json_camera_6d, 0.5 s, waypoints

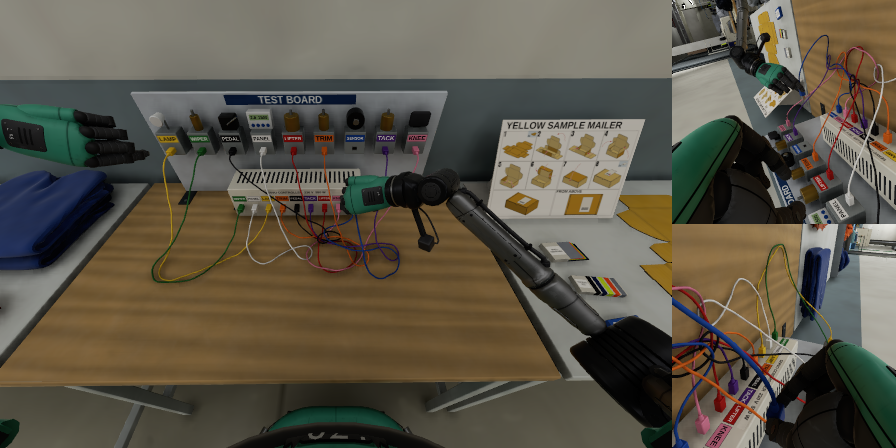R 39 -55 577, -17 -15 97, -97 20 -14, 2, tips 16 35 124, 16 59 125, 7 45 63, -10 43 56, -22 41 51. L -358 -128 421, 27 -26 93, -94 -29 19, 12, tips 16 -28 124, 15 -65 126, 6 -43 74, -10 -40 66, -21 -39 59. Base. Head 0 43. Camera 567, 0 -69 -73
{"right": {"position": [0.039, -0.055, 0.577], "rotation": [0.176, 0.968, 0.177, -0.969, 0.202, -0.143], "gripper": 0.002, "thumb": [0.016, 0.035, 0.124], "index": [0.016, 0.059, 0.125], "middle": [0.007, 0.045, 0.063], "ring": [-0.010, 0.043, 0.056], "little": [-0.022, 0.041, 0.051]}, "left": {"position": [-0.358, -0.128, 0.421], "rotation": [-0.221, 0.920, 0.322, -0.938, -0.291, 0.186], "gripper": 0.012, "thumb": [0.016, -0.028, 0.124], "index": [0.015, -0.065, 0.126], "middle": [0.006, -0.043, 0.074], "ring": [-0.010, -0.040, 0.066], "little": [-0.021, -0.039, 0.059]}, "base": [0.000, 0.000, 0.000], "head": [0.000, 0.752]}

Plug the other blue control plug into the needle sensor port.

{"right": {"position": [0.051, -0.174, 0.609], "rotation": [0.029, 0.986, 0.164, -0.999, 0.031, -0.009], "gripper": 0.000, "thumb": [0.020, 0.068, 0.108], "index": [0.023, 0.026, 0.107], "middle": [0.007, 0.045, 0.063], "ring": [-0.010, 0.043, 0.057], "little": [-0.021, 0.041, 0.051]}, "left": {"position": [-0.358, -0.128, 0.421], "rotation": [-0.221, 0.920, 0.323, -0.938, -0.291, 0.187], "gripper": 0.012, "thumb": [0.016, -0.027, 0.124], "index": [0.016, -0.065, 0.126], "middle": [0.006, -0.043, 0.074], "ring": [-0.010, -0.041, 0.066], "little": [-0.022, -0.039, 0.060]}, "base": [0.000, 0.000, 0.000], "head": [0.000, 0.752]}
